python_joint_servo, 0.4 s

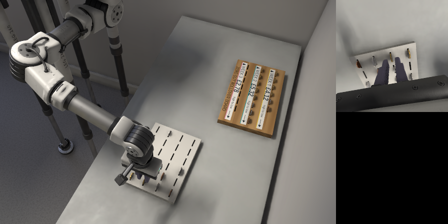R joints 90 102 -105 98 -79 74 87, 620 -361 54, -1 1 -100, -99 -12 1, 16. Torso joints 608. Base. Camera 897 -682 978, -30 51 -81, 86 51 0
arm.servo_j([1.573, 1.781, -1.840, 1.705, -1.383, 1.289, 1.526])
arm.gripper.move(0.016)
torso.move(0.608)
base.move(0.000, 0.000, 0.000)

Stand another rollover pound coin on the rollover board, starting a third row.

arm.servo_j([1.568, 1.774, -1.849, 1.702, -1.391, 1.282, 1.529])
